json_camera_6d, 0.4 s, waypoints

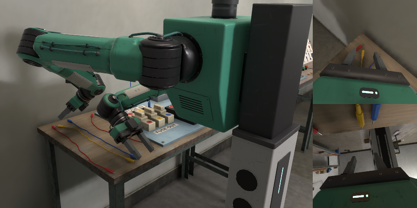R -41 162 1005, 61 74 -27, 63 -25 74, 56. L -406 42 1317, -72 59 36, 18 -34 92, 56. Base. Camera 558, 2 -94 -34
{"right": {"position": [-0.041, 0.162, 1.005], "rotation": [-0.479, 0.620, 0.621, 0.627, -0.254, 0.736], "gripper": 0.056}, "left": {"position": [-0.406, 0.042, 1.317], "rotation": [-0.671, -0.729, -0.135, 0.183, -0.340, 0.922], "gripper": 0.056}, "base": [0.000, 0.000, 0.000]}

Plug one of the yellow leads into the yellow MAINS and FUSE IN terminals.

{"right": {"position": [-0.042, 0.162, 1.005], "rotation": [-0.479, 0.620, 0.621, 0.627, -0.254, 0.736], "gripper": 0.056}, "left": {"position": [-0.418, 0.071, 1.327], "rotation": [-0.670, -0.729, -0.142, 0.174, -0.340, 0.924], "gripper": 0.027}, "base": [0.000, 0.000, 0.000]}
